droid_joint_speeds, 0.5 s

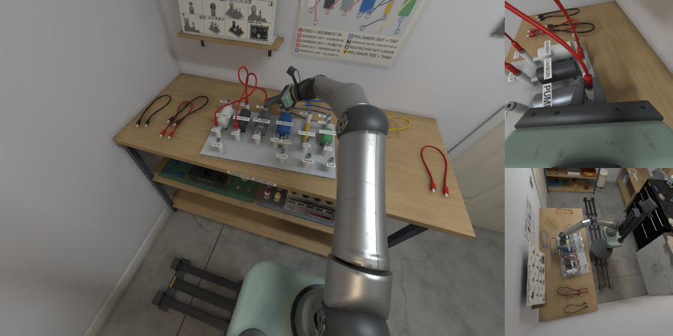R joints -7 60 12 55 53 58 -99, 731 343 901, 8 84 -54, 99 -10 -1, 14. Torso joints 421. Base. Camera 2 173 1424, 56 19 -80, 32 -95 0

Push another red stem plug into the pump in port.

[0.00, 0.04, 0.01, 0.00, 0.00, -0.02, -0.03, 1.00, 0.000, 0.000, 0.000, 0.000]
